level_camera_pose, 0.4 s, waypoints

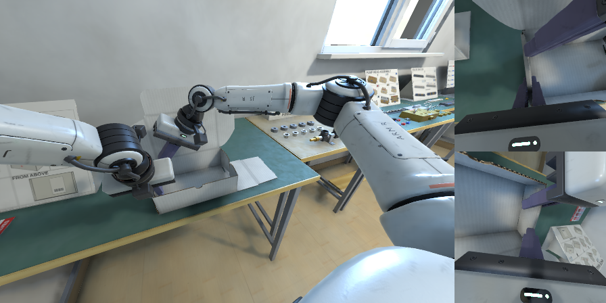R -217 297 371, -61 79 -6, -72 -59 -37, 0. L -208 351 309, -16 89 44, 94 0 34, 9. Base. Head -32 33. Camera 385, 0 54 84, 100 0 0
R446574343439579494428441463000 L448588327484589544594500534009 B500500500 E500500

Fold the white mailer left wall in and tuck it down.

R446582343443582494425445463000 L448591328485589542594500534007
